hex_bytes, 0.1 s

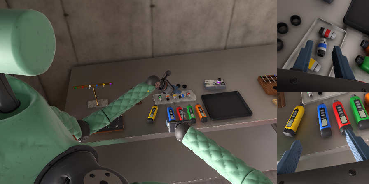R 143 965 857, -6 56 83, 100 0 7, 79. L 188 1008 1159, 74 60 32, 40 0 -92, 35. Camera 1085, -4 66 75, 100 6 0

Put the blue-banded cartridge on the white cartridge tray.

80080080080080080047084980D7467FB7F97F7505
